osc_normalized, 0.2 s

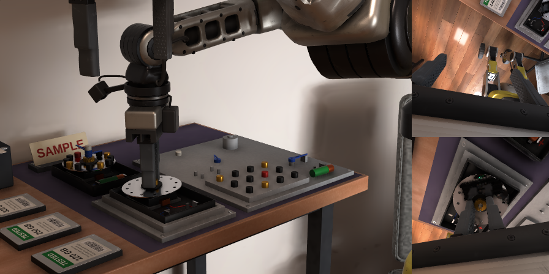R 459 47 903, 0 -1 -100, 46 -89 1, 20. L 298 271 1142, 0 0 -100, 0 -100 0, 110. Base. Camera -189 824 1266, 55 -79 -28, -82 -57 -1

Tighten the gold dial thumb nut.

[0.005, 0.002, 0.000, -0.003, 0.005, -0.646, 0.75, 0.000, 0.000, 0.000, 0.000, 0.000, 0.000, -1.00, 0.000, 0.000, 0.000]
